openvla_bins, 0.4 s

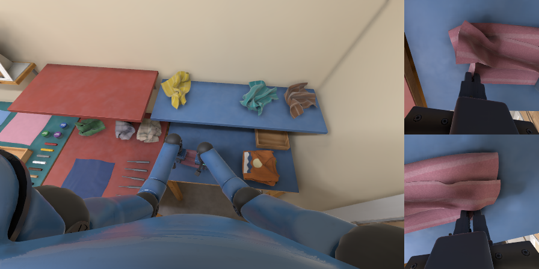R 13 188 984, 0 52 85, 98 19 -12, 10. L -133 148 984, 0 52 85, 96 24 -14, 3. Base. Camera 1753, 0 -52 -86

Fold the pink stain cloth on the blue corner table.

124 128 129 129 128 128 20 128 128 128 128 128 128 0 128 128 128
